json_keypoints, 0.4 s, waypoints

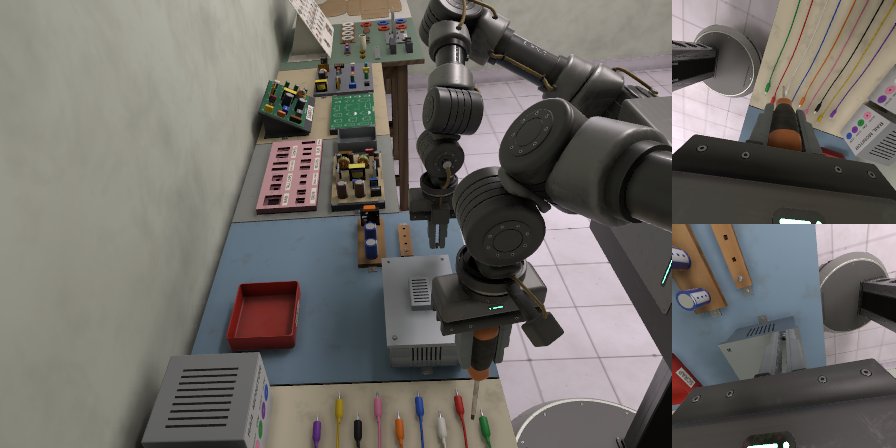R 420 -183 106, 0 0 -100, -100 -1 0, 8. L 420 225 271, 0 0 -100, 98 18 0, 29. Camera 528 615 782, 9 -79 -61, -99 -4 -10
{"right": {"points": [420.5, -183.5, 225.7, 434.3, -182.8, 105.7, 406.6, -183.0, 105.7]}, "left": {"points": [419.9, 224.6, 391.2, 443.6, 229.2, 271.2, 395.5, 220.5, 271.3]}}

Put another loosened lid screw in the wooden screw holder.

{"right": {"points": [461.9, -264.6, 218.6, 471.7, -263.7, 98.6, 451.7, -263.8, 98.7]}, "left": {"points": [419.8, 223.1, 391.9, 429.5, 225.4, 271.8, 409.6, 221.7, 271.9]}}
